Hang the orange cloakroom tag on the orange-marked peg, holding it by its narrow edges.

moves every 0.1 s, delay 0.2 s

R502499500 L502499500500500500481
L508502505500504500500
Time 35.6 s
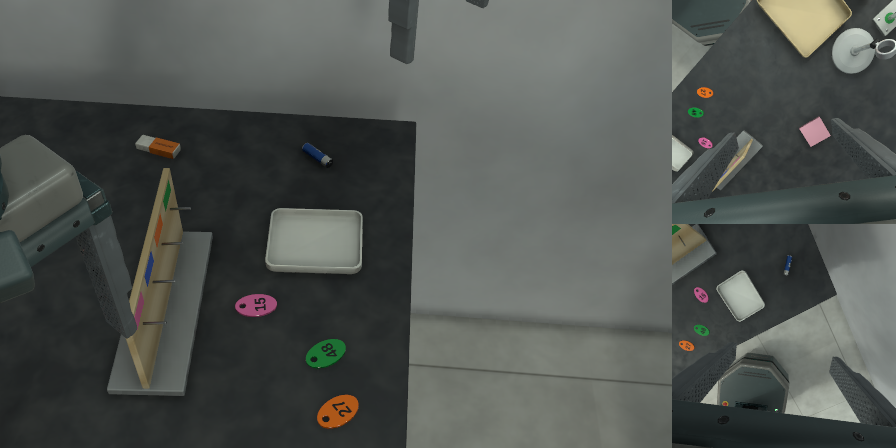C547 R525616432500600500565500576128e609560440 L447614320500600500435500424128e479561242

L518507512501509501467
L532515522501517502500
L546522531502525502481
L554529538503532502500e495510519
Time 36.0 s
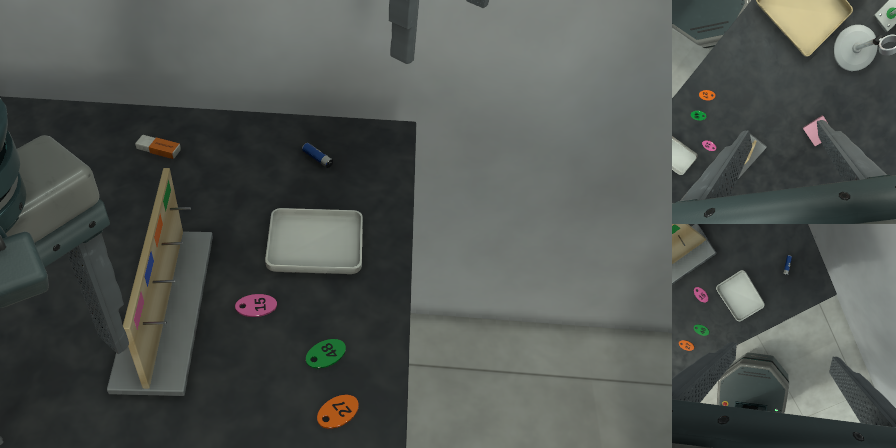C547 R525616432500600500565500576128e609560440 L451616323499600500430500429090e479561243

L558533540503536501481e495511522
L557536539503537501500e495512524
L555537537504537501500
L551538534504537500500
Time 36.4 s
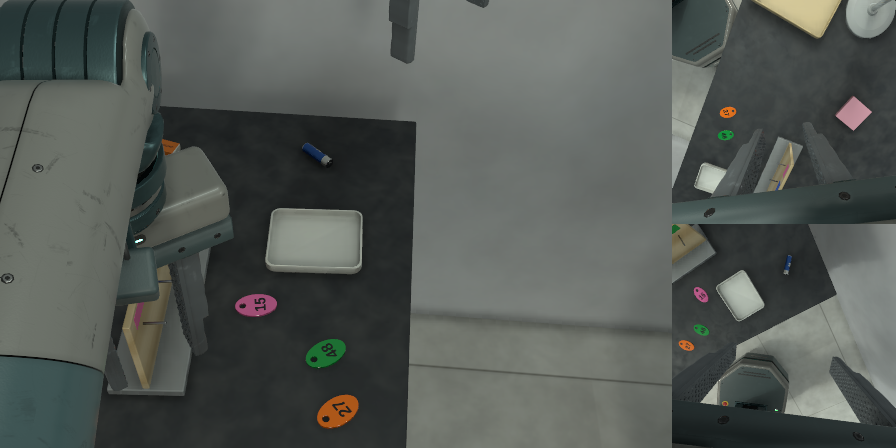C547 R525616432500600500565500576128e609560440 L470628337498600504407499464052e477564248

L547539532504538500500
L543540529504538500500
L540541526504538499500e496523524
L536542523504538499500
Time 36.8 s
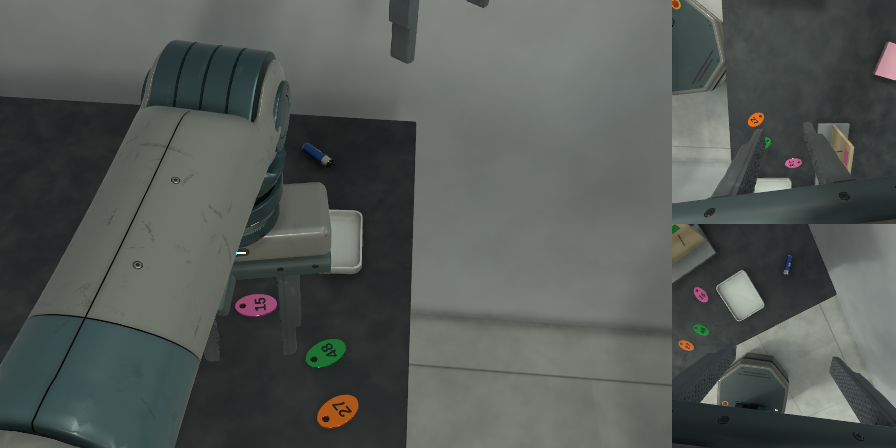C547 R525616432500600500565500576128e609560440 L484641347500600508400500504052e476570256

L532543521504537499500
L529544518504537498500
L525545515504537498500
L521546511504538498500
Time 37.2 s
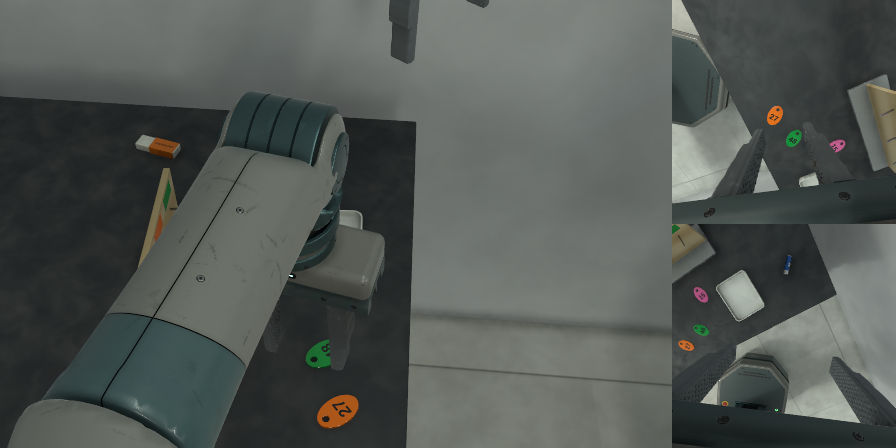C547 R525616432500600500565500576128e609560440 L494655354506599511410500544052e475578263

L517547508504538498500e499532513
L512544505503532498500e500528511
L508540503502523498500e501524511
L505530502502513499500
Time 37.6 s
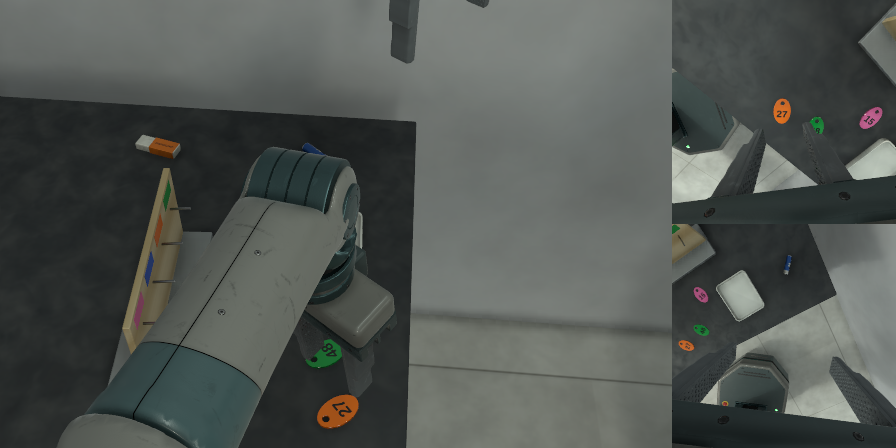C547 R525616432500600500565500576128e609560440 L498668357512599511431500573052e474588267

L503517501
hold
L501501499500501500500
hold
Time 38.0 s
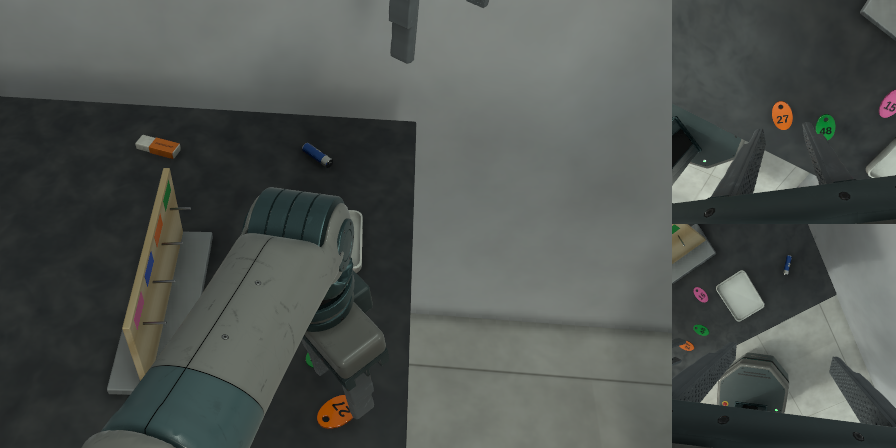C547 R525616432500600500565500576128e609560440 L499676357514598511440500580052e474592268

hold
L501500500
L501507500500499500500
L501514500
L501520500
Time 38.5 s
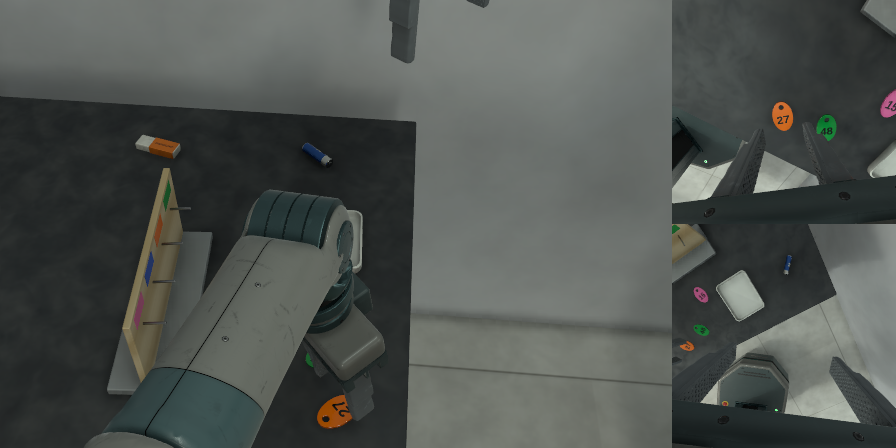C547 R525616432500600500565500576128e609560440 L499676358514598511441500580052e474593268

L501521500500499501500
L501518500
L501514500
L501509499
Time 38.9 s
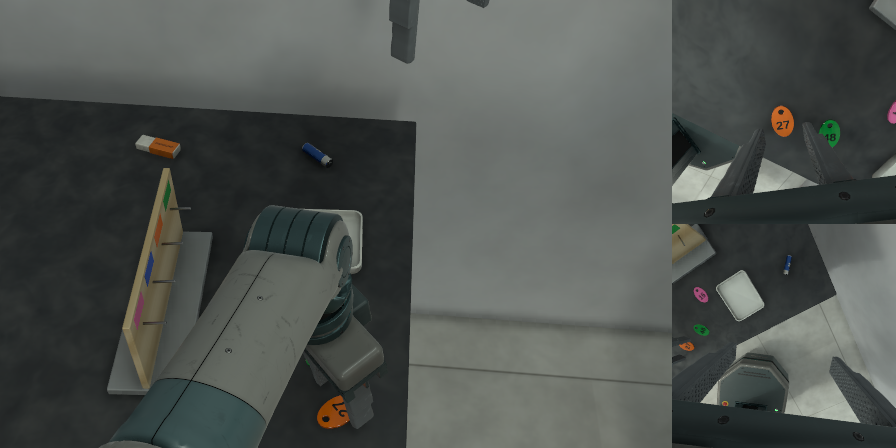C547 R525616432500600500565500576128e609560440 L499683358514599510440500580052e474596269

L501506499
hold
L501501500
L501501500500500500468
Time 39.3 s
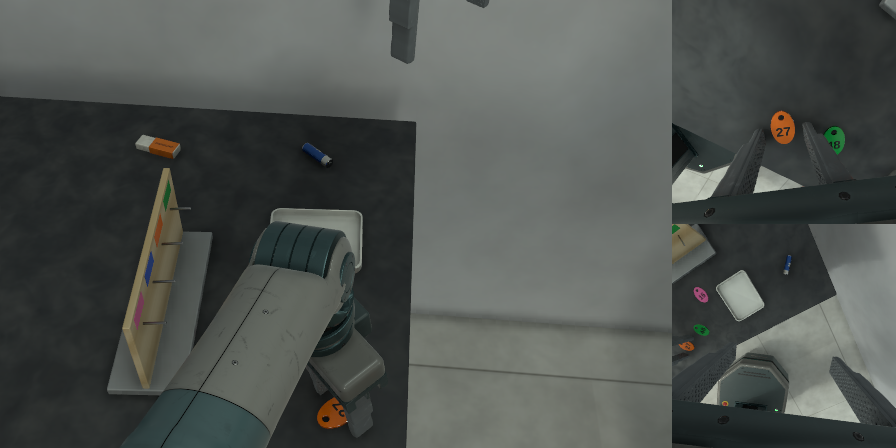C547 R525616432500600500565500576128e609560440 L499685358513599510440500580052e475598269

hold
hold
hold
L501500500
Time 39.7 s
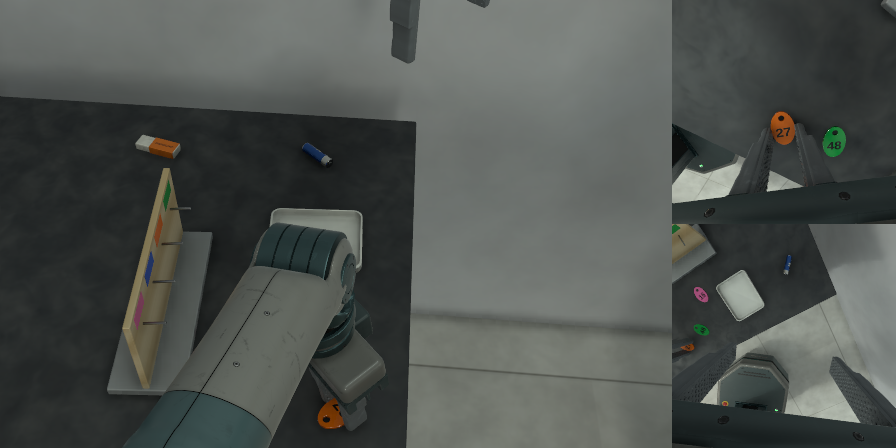C547 R525616432500600500565500576128e609560440 L500685357513599510439500580031e475598269

L501496500
L501491500
L501481500
L501473499
L501471499e499482499
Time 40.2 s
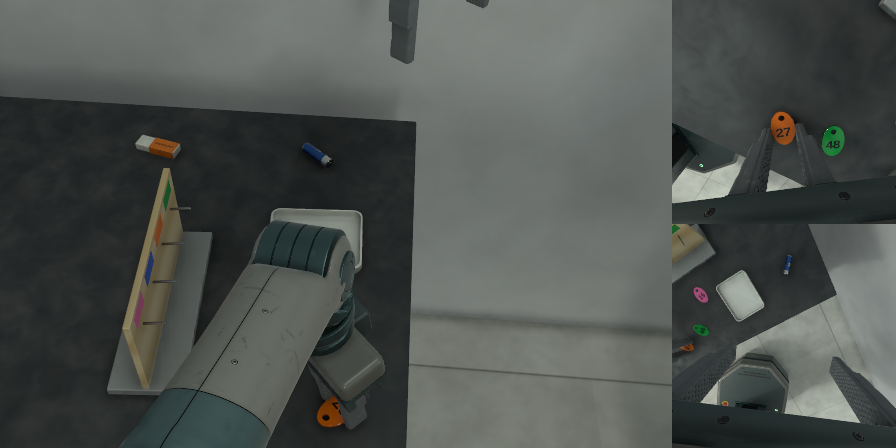C547 R525616432500600500565500576128e609560440 L499683358514599511440500580031e475597269

L501474499e500486502
L501482500e500489503
hold
hold
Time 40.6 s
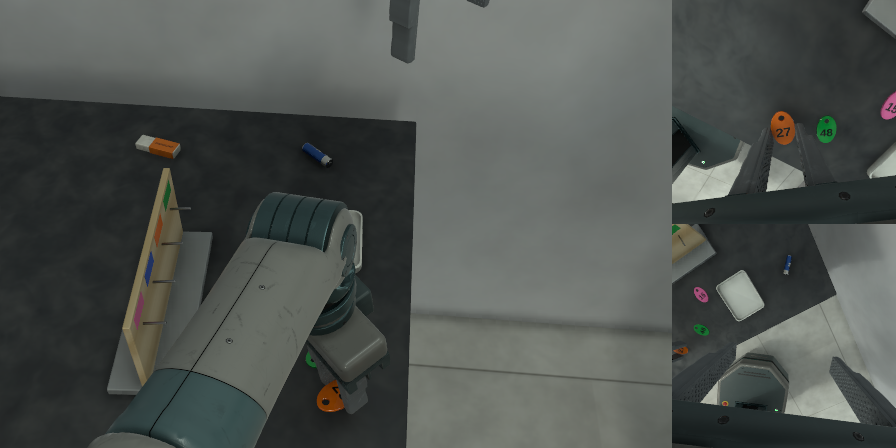C547 R525615432500600500565500576128e609560440 L499675358513599511440500580031e474592268

hold
hold
hold
hold
hold
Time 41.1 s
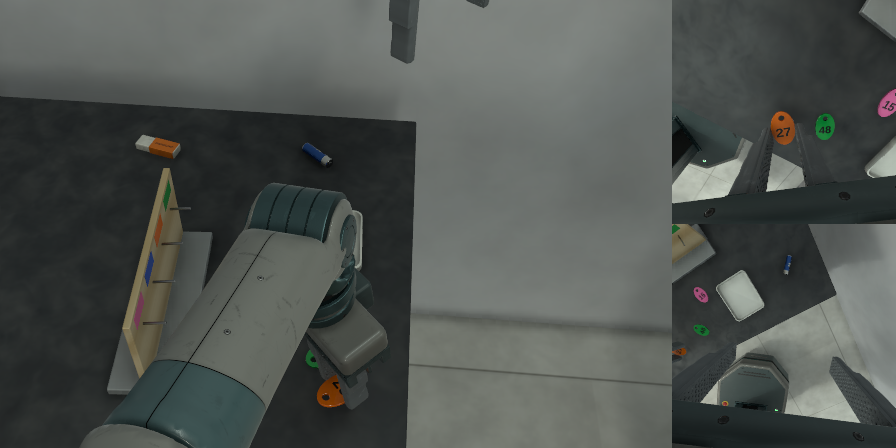C547 R525616432500600500565500576128e609560440 L500674358514599510440500580031e474591269

L501498499
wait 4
L499496500497503505500
L497493501493506510500
L492490506488510518500
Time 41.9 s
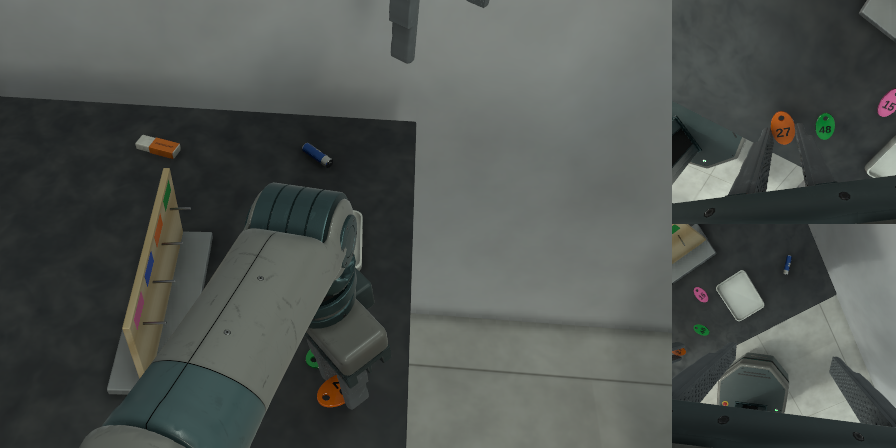C547 R525616432500600500565500576128e609560440 L499674357513599510440500580031e474591269

L487488513485513524500
L480487523484516529500
L475487531484517531500
L471488539485517533500e532479580
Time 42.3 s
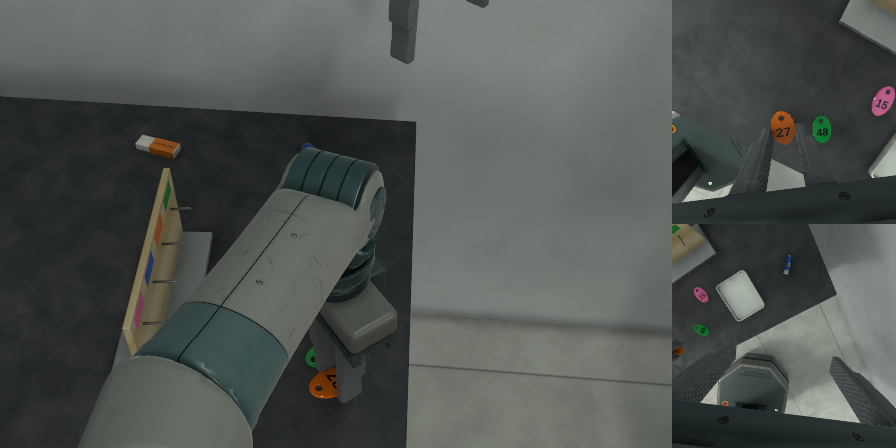C547 R525616432500600500565500576128e609560440 L496672360496600498449500586031e477584285

L467489544487517534500e537484579
L464491548489517535500e539491573
L462493550491518535500e540499567
L461494550493518535500e540505561
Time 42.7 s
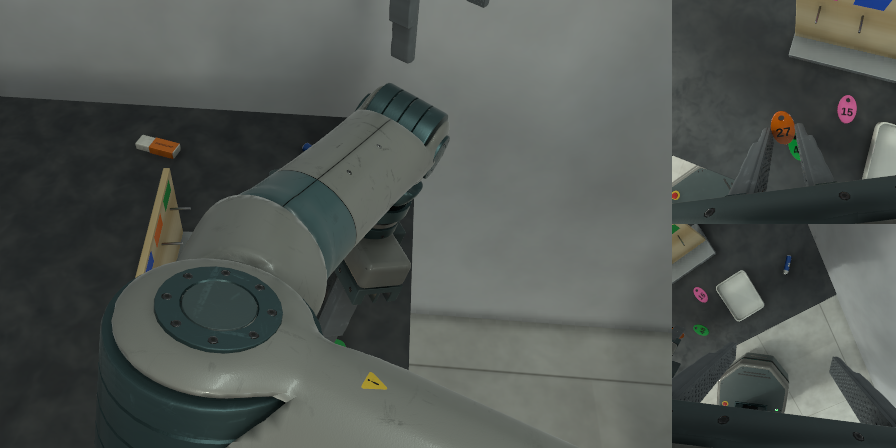C547 R525616432500600500565500576128e609560440 L487669372461591485466500594031e487578309

L460495548494518536500
L460496543496518536500
L461498538497518535500e527526534
L465500528499515529500e514532518
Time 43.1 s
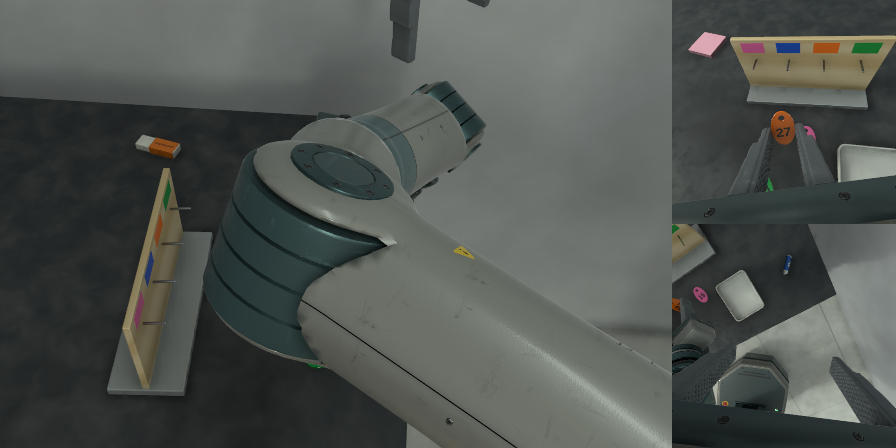C547 R525616433500600500565500576128e609560440 L474667387428568488484500599031e499580327

L471502518500512521500e506530509
L481502509500507513500
L489501503
hold
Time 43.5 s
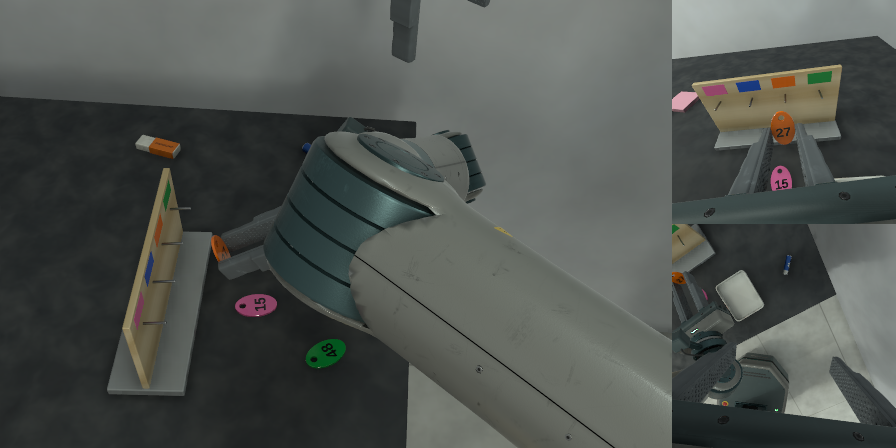C547 R525616433500600500565500576128e609560440 L462668396409542500500500600031e502588331

hold
hold
hold
hold
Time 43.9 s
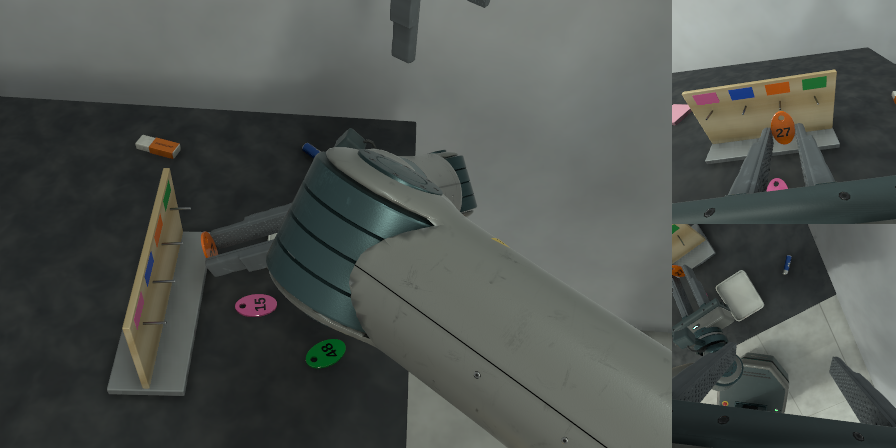C547 R525616433500600500565500576128e609560440 L461668397408540501501500600031e503589331

hold
L500499498
L499499497
hold
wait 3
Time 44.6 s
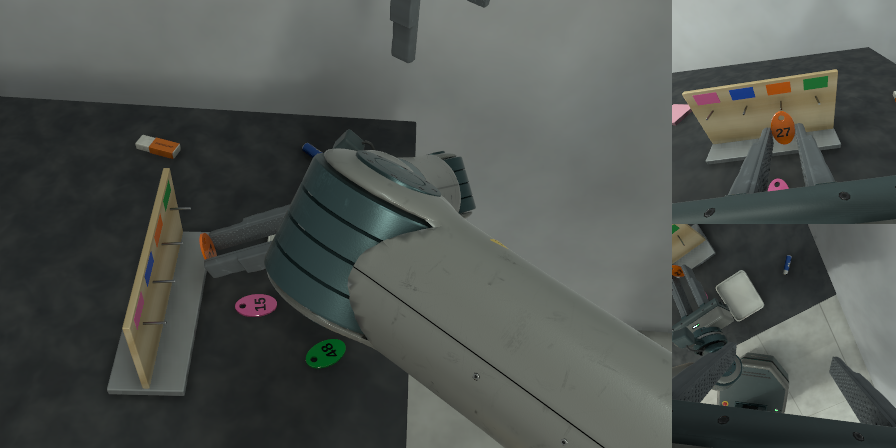C547 R525616433500600500565500576128e609560440 L461668396408540501501500600031e502589331

L497499499
Re497503499 L494500499501500500500e495509495
L491501499e493514492
L490501499501501500500e492514491
L490501499501501500500
L490500500
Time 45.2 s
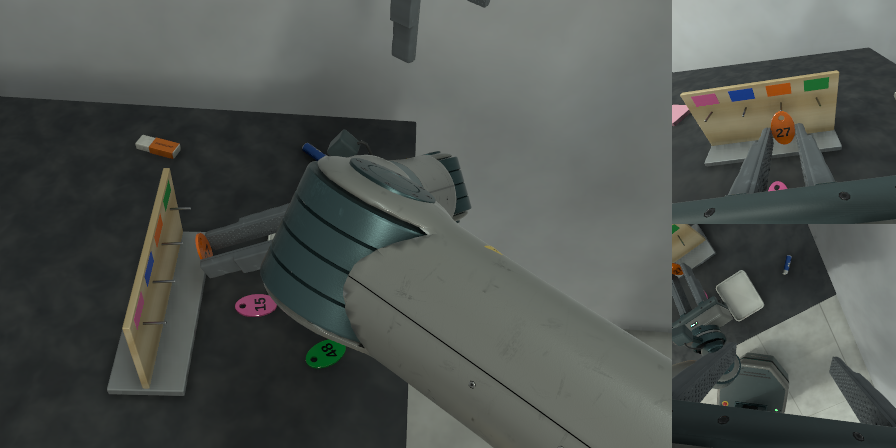C547 R525616433500600500565500576128e609561440 L459668396408540501501499600031e500591329

L490500499
L490500499
L490500499
L489500499
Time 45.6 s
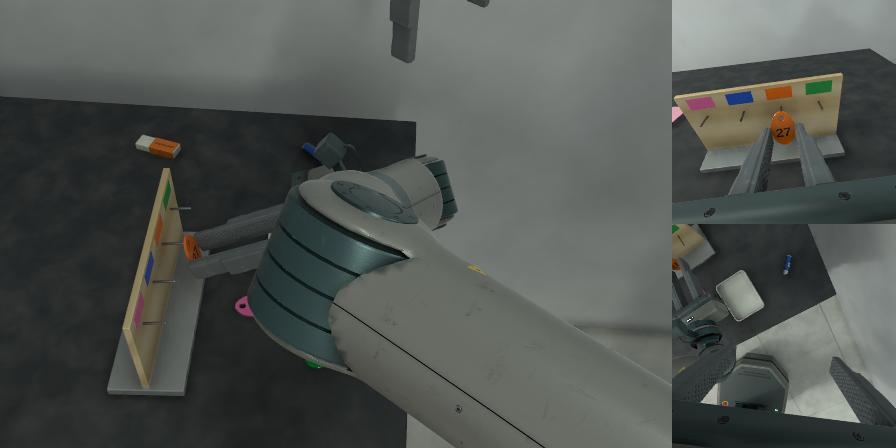C547 R525616433500600500565500576128e609561440 L456669396408540502502499600031e499593328

L490500499
L492499499
L495499499
hold
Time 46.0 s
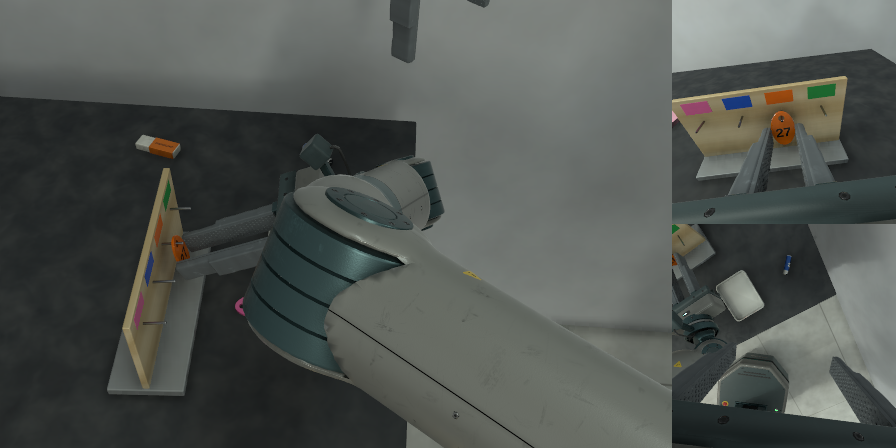C547 R525616433500600500565500576128e609561440 L452669396408540502502499600031e498593327

hold
hold
L499500499
L499501500500500500521e500509499
L499502500e500510499
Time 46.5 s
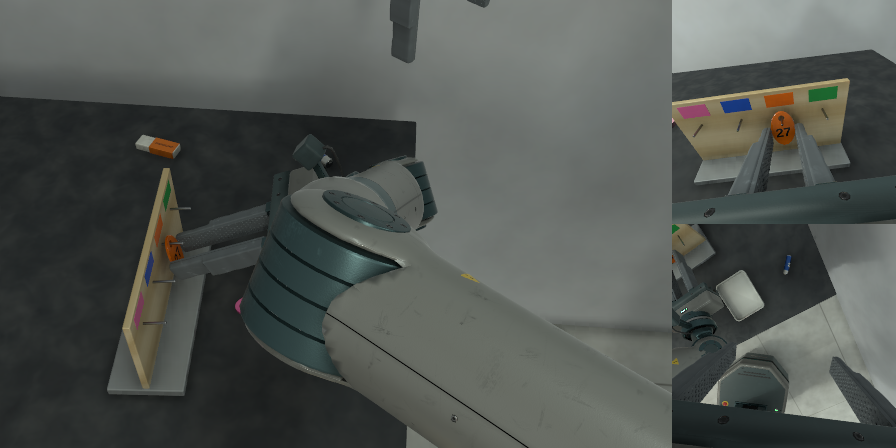C547 R525616433500600500565500576128e609561440 L451669397408540502502499600031e498593327

Le500509499
hold
L501498499
L505496498
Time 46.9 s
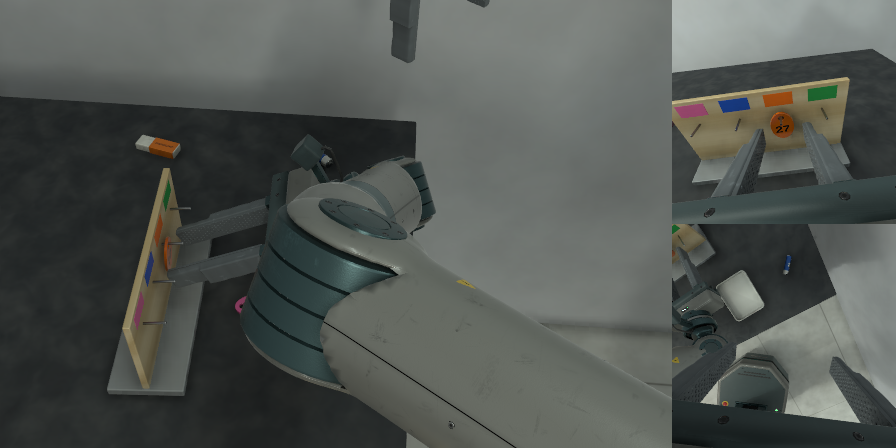C547 R525616433500600500565500576128e609560440 L451670397408540502502499600052e498595326

L510494498
L518488498
L526482498
L534472498
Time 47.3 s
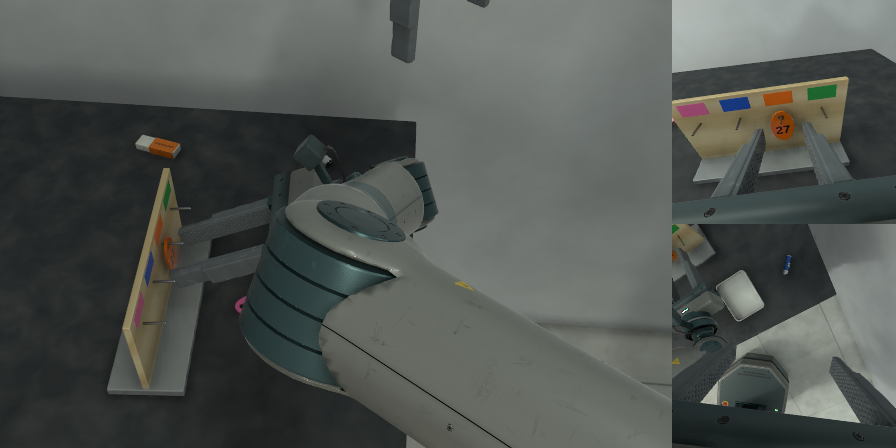C547 R525616433500600500565500576128e609560440 L452669397408540502502499600052e498594326

L538464498
L534462497
L526467498
L516477498
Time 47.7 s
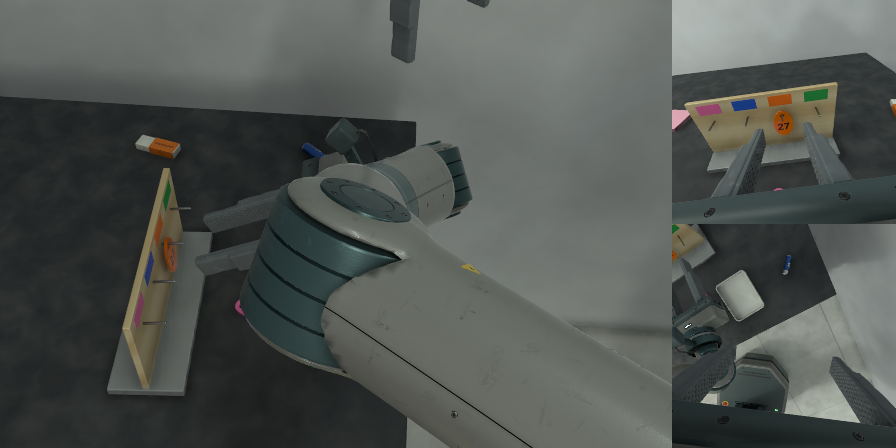C547 R525616433500600500565500576128e609560440 L463661397408540503502499600052e499587327

hold
hold
hold
hold
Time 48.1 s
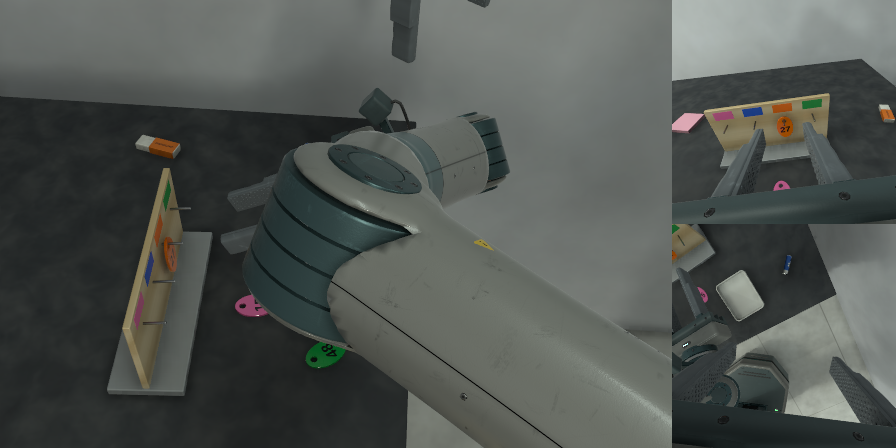C547 R525616433500600500565500576128e609560440 L468654396408540502502499600052e499584327

hold
hold
hold
L501499499
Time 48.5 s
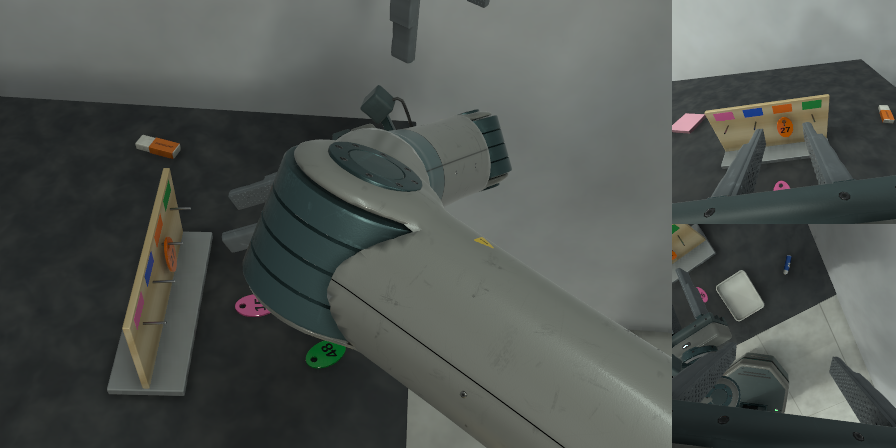C547 R525616433500600500565500576128e609560440 L468654396408540502502499600052e499584328

hold
hold
hold
hold
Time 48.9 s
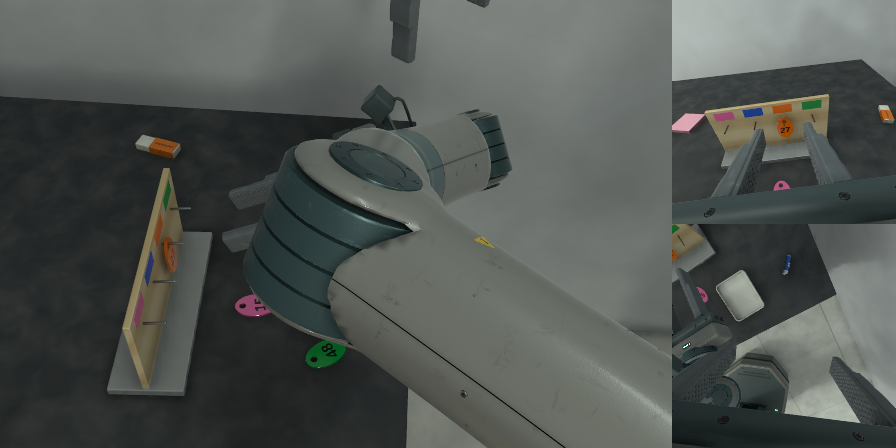C547 R525616433500600500565500576128e609560440 L468654397408540502502499600052e499584328

done
